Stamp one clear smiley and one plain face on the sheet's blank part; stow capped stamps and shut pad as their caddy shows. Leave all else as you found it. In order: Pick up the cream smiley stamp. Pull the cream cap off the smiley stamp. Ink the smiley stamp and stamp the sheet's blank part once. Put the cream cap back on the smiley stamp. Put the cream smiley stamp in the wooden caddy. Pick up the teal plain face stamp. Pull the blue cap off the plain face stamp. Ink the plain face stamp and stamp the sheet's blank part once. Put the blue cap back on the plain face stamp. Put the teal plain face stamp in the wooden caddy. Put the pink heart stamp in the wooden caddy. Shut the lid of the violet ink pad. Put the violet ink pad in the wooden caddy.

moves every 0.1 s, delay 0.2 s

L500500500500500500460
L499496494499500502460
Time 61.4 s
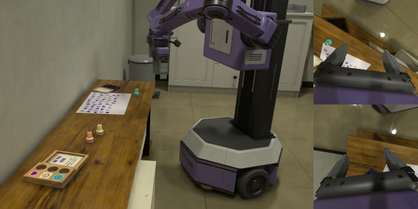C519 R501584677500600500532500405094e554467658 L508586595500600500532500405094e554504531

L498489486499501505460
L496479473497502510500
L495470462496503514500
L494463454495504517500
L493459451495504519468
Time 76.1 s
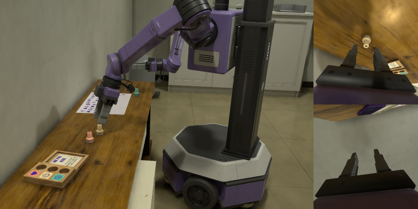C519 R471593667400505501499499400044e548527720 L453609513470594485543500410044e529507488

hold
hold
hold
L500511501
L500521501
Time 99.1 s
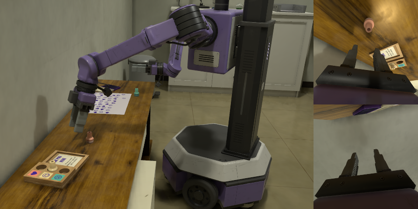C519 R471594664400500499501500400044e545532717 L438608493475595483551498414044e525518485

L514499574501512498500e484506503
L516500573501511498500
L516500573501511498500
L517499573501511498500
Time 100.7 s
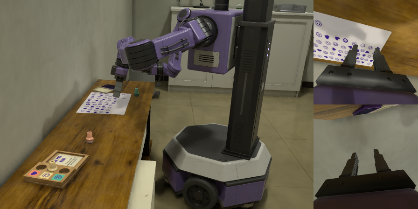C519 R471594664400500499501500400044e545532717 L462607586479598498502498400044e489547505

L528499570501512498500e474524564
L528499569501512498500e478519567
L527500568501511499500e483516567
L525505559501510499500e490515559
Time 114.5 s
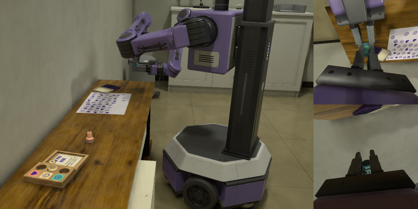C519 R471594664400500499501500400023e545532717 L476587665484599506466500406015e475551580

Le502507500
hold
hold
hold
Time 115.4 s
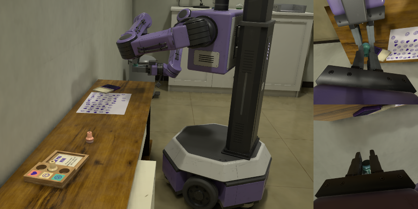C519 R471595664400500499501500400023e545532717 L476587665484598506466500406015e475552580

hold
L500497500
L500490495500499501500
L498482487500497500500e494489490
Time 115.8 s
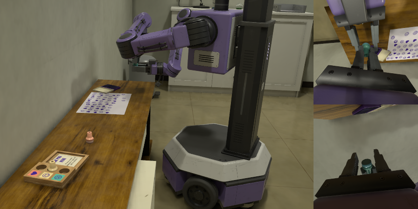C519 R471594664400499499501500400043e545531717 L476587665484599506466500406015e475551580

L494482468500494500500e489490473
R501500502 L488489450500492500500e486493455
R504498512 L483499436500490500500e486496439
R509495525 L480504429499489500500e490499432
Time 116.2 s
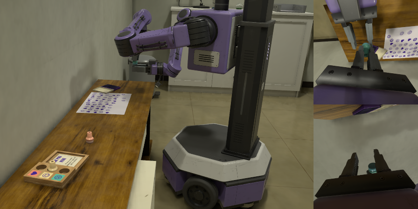C519 R471594664400499499501500400043e545531717 L475583659483598506470501405015e473549577

R515492542 L478507426499488499500e496502429
R519490555 L477509425499488500500e502503427
R522488562 L477509425499488500500e508502427
R523487565 L477510424499488500500e514500427
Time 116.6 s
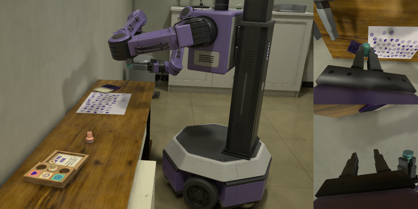C519 R474592673400500499501500400043e549529721 L468584637483598504481501402015e470549557

R524487566 L478509424499488499500e520499427
R523487567 L478510424499488499500e525495429
R523488567 L479509424499488500500e530491432
R523489565 L480509424499488500500e535486434
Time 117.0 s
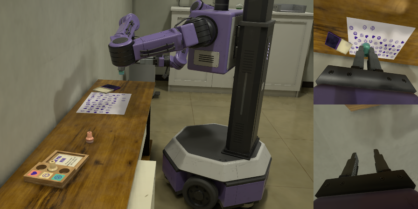C519 R481588694400500499501500400043e565520730 L461587614483598502494501400015e473549533

R520495557 L481509424499488500500e539481438
R516501546 L482509424499488500500e543475441
R510504529 L483509424499489500500e546471447
L484508424500489500500
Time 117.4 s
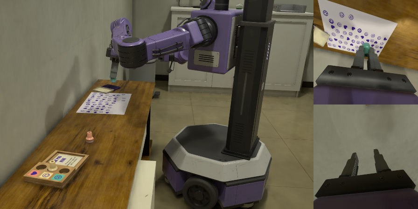C519 R488585713400500499501500400043e580513733 L455590590483599499507501400015e484546512

R502501505 L485508423500489500500
L486508423500488500500
L487508423499488500500
L488508423499488500500
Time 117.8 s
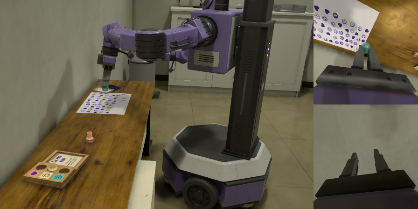C519 R490586719400500499501500400043e583513734 L450592565483599497519501402015e499536496

L488508423499488500500
R500500500 L490509423500488500500e537474489
L491509423500489500500e533477492
L492509423500489501500e529479495
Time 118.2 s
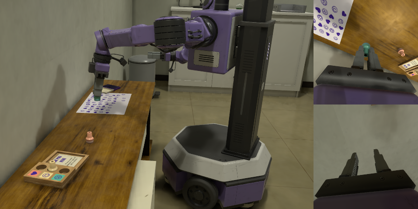C519 R490586719400500499501500400043e583513734 L446595541484599494532500405015e513525488

L493508423500489501500e525486496
L493508422499488501500e520490497
L494508423499488500500
L496509422499488500500
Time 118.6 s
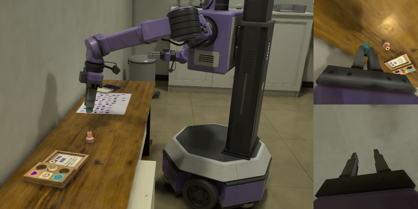C519 R490587719400500499501500400043e583513734 L443598516484599493544501410015e523519486

L497509423500488500500
L498509422500488500500
L498508423500488500500
L499509423499489500500
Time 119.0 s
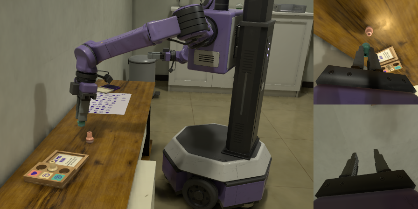C519 R490587719400500499501500400043e583513734 L442601492486599491555500417015e527518485

L500509423499489500500
L501509423499489500500
L501509424499488501500
L501512428499489501500
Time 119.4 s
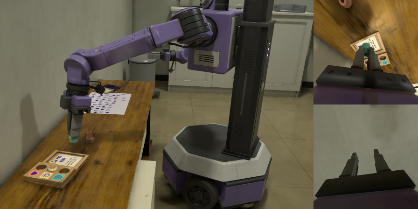C519 R490587719400500499501500400043e583513734 L441604467487599489565500424015e527520485

L500517443499491501500
L500520461499494500500
L499517480499496500500
hold
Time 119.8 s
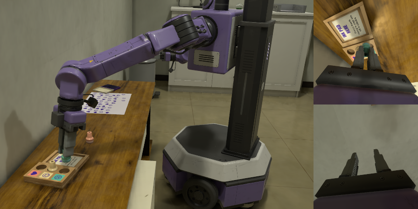C519 R490586719400500499501500400043e583513734 L442608445488599488574501432015e521525485

hold
hold
hold
hold
hold
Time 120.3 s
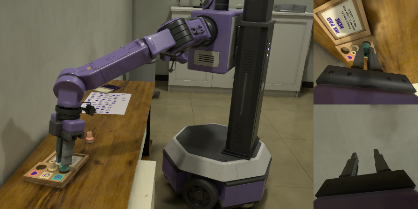C519 R490587719400500499501500400043e583513734 L442612442488598487575500434015e517528486

L500500501
hold
L500500501
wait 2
L500501500
L500502500
L500506499
L500510500
L500513500
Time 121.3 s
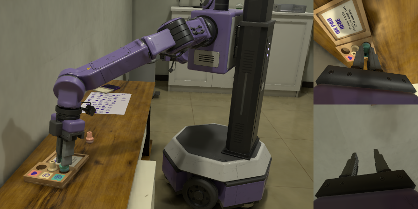C519 R490587719400500499501500400043e583513734 L442612442488598487575500434015e517528486

L500512500
L500508499
hold
hold
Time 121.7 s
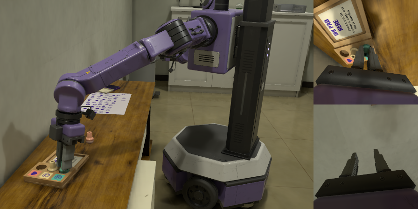C519 R490587719400500499501500400043e583513734 L442615442488598487575500434015e516529487

hold
L500502500
L500499500
L500498499
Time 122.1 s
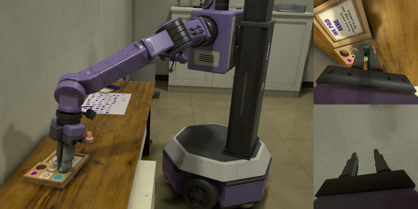C519 R490587719400500499501500400043e583513734 L442615442488598487575501434015e516529487

L500499499
L500502499
L500506499
hold
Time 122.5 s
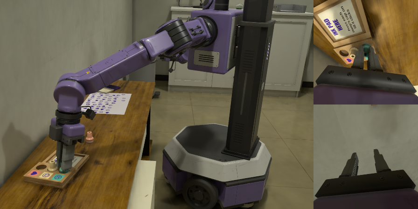C519 R490587719400500499501500400043e583513734 L442615442489598487575500434015e516529487

hold
L500501500
hold
hold
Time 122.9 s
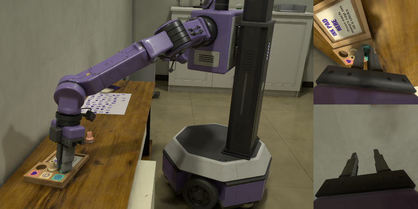C519 R490587719400500499501500400043e583513734 L442616441488598487575500434015e515529487

L500501500500500500510
L500501500500500500507
hold
hold
L500494500
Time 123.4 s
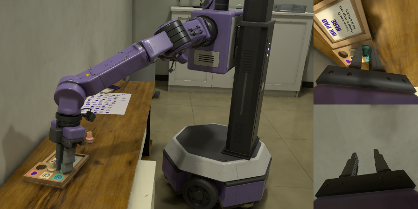C519 R490587719400500499501500400043e583513734 L442617441488598487575500434022e515529487

L500484501
L501477509500502501500
L503477522499504502500
L504482537498506503500
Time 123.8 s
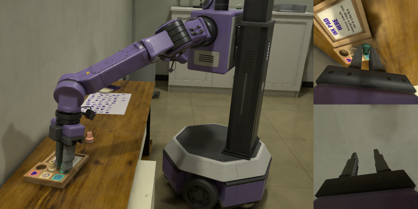C519 R490586719400500499501500400043e583513734 L442614442488598487575500434022e516529487

L505489551497508503500
L506493561497509504522
L507496566497510504500
L508497567497510504500
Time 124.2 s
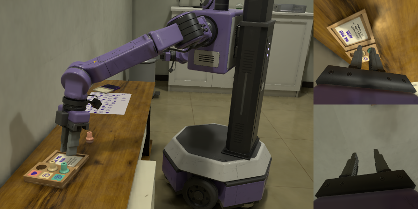C519 R490586719400500499501500400043e583513734 L443609453485598485571500429023e524523485

L508498568497510504500e514481502
L507498568497510504500
L508499568497510504500
L507502562497509504500
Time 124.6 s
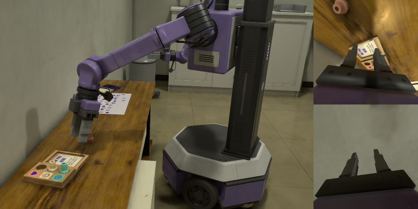C519 R490586719400500499501500400043e583513734 L445607474478596483563500422044e531517485

L506507552497508504500
L504509538498506503500
hold
R500500500
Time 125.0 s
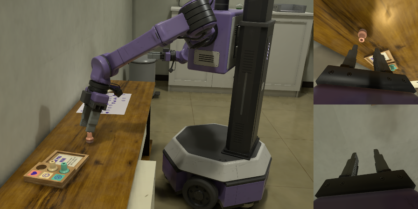C519 R490587719400500499501500400043e583513734 L447608493472594482555500416044e532514485

hold
L500500501
hold
L500502500
L500511500
L500521500
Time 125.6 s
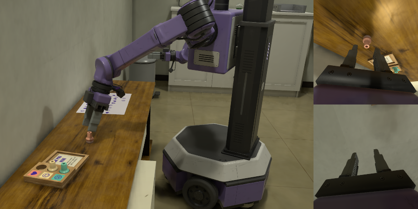C519 R490587719400500499501500400043e583513734 L447610497471594482553500415044e532514485

L500524500
L500520500
L500512500
hold
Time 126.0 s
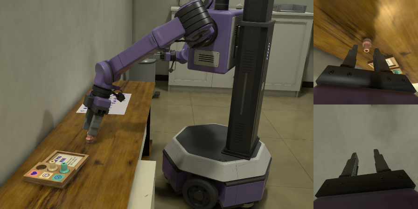C519 R490587719400500499501500400043e583513734 L447615497471594482553500415044e529516485

hold
L500501500
hold
L500500500500500500460
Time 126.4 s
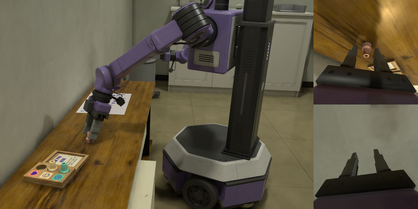C519 R490587719400500499501500400043e583513734 L447618497471594482553500415044e528517485

L500500500500500500460
L500500500500500500477
hold
hold
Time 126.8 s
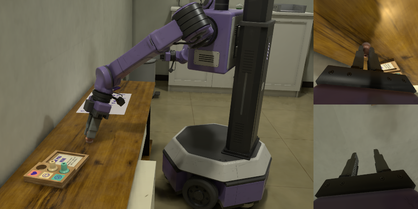C519 R490587719400500499501500400043e583513734 L447618497471594482553500415015e528517485

hold
L499491497
L496483492
L490478478
L483481463
L477487449
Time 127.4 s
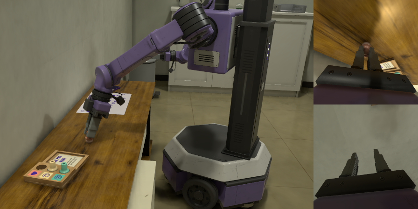C519 R490587719400500499501500400043e583513734 L447616497471594482553500415015e529516485

L473490441500501500500
L471492438
L471493437
L471493436
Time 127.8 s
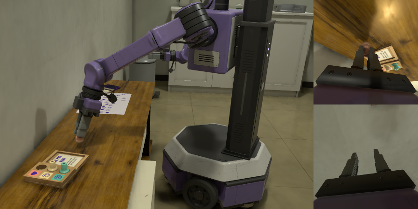C519 R490587719400500499501500400043e583513734 L441611483471594482553500415015e529517485

L472494436
L472496438499501501500
L474499443
L480507456
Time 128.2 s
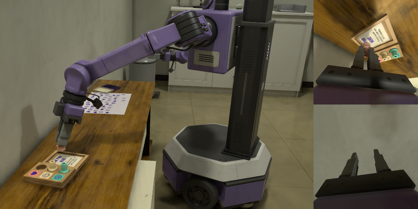C519 R490587719400500499501500400043e583513734 L432609463471594483552500415015e523523485

L487513471
L494512486
L497507494
hold
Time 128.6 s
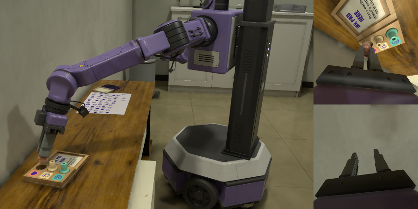C519 R490587719400500499501500400043e583513734 L425610447471594483551500414015e514530487

hold
hold
L501501500
L501503500
L501507500
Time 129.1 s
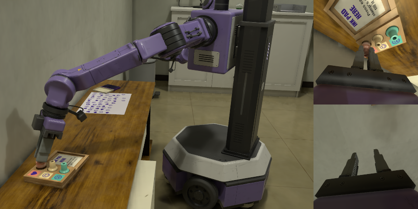C519 R490587719400500499501500400043e583513734 L424612446470594482551500414015e512531488

L500511500
L500512500
L500512500
hold
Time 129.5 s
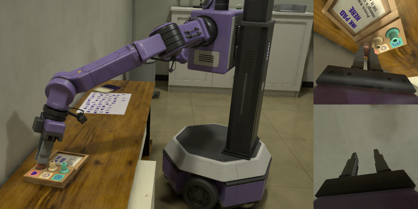C519 R490587719400500499501500400043e583513734 L424614446470594482551500414015e512531488

L501504500
hold
hold
hold
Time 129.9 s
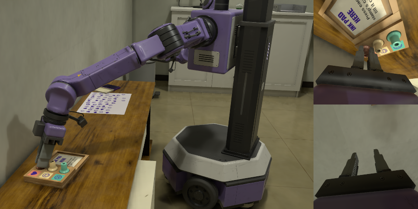C519 R490587719400500499501500400043e583513734 L424616446470594482551500414015e510532489

L500501500501500499510
L500501500501500499507
hold
L500500500500500500500
L500498500
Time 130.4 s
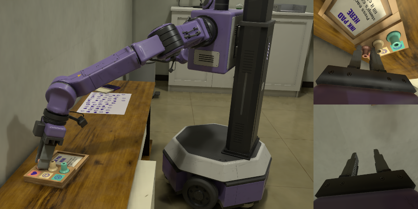C519 R490587719400500499501500400043e583513734 L424616446471594483551500414022e510532489

L500488501
L500478506500502500500
L501476522500504499500
L502481540500507498500
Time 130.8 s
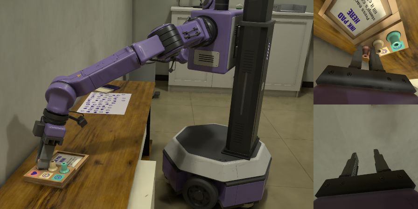C519 R490587719400500499501500400043e583513734 L424616446471594483551500414022e510532489

L503491558500509497500
L504497569500510496491e513485497
L505500575500511496500e508488498
L505501577500511496500
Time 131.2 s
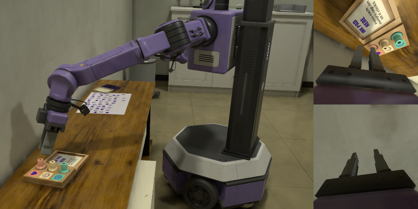C519 R490587719400500499501500400043e583513734 L425609456471594484546499411022e516528487

L505502578500511496500
L505503578501512496500
L505502579501512496500
L505502578501512496500
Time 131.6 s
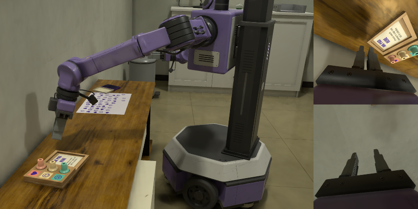C519 R490587719400500499501500400043e583513734 L426610480474596487535497406013e518525486

L505501578500511496500
L505502578500511495500
L505502578500511495500
L504502578500512496500
